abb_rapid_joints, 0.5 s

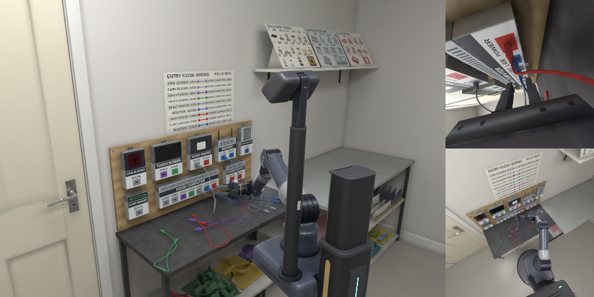R joints 15 77 57 96 83 -45, 704 54 88, 42 91 -1, 1 -2 -100, 28. Torso joints 442. Base. Camera -828 842 820, 85 -46 -27, -48 -88 0
MoveAbsJ [15.2,77.3,56.6,96.1,82.8,-45.4], vmax, fine, tool0;
g_MoveTo 27.7;
Set_torso [442.3];
Set_base [0.0,0.0,0.0];

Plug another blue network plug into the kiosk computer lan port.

MoveAbsJ [22.8,58.9,86.4,82.1,79.3,-64.2], vmax, fine, tool0;
